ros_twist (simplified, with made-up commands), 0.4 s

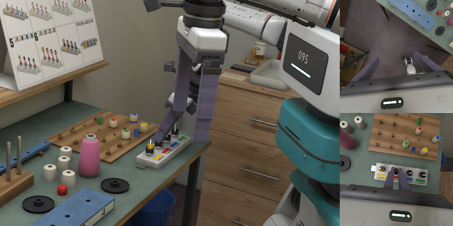R 398 -265 61, 33 -26 -91, -63 -78 0, 14. L 496 290 342, 0 0 -100, 0 -100 0, 128. Camera 775 1157 696, -25 -90 -36, -97 23 11

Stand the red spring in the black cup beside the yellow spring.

right_twist: {linear: {x: 0.000, y: 0.000, z: 0.000}, angular: {x: 0.00, y: 0.00, z: 0.00}}
right_gripper: {position: 0.029}
left_twist: {linear: {x: 0.000, y: 0.000, z: 0.000}, angular: {x: 0.00, y: 0.00, z: 0.00}}
left_gripper: {position: 0.128}
